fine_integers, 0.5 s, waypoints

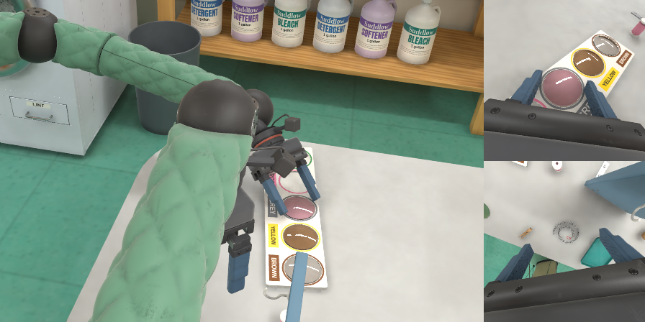R 613 -415 253, 0 0 -100, 0 -100 0, 110. L 931 -193 22, 4 -84 -54, -100 -5 0, 71. Camera 339 -894 852, 42 65 -63, 86 -51 5
61259,-41530,25348,-31407,9,32,11000,93088,-19284,2189,16648,-15803,9089,7100

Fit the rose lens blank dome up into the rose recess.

61261,-41547,25334,-31413,9,21,11000,93123,-19310,1999,16657,-15808,9075,6000
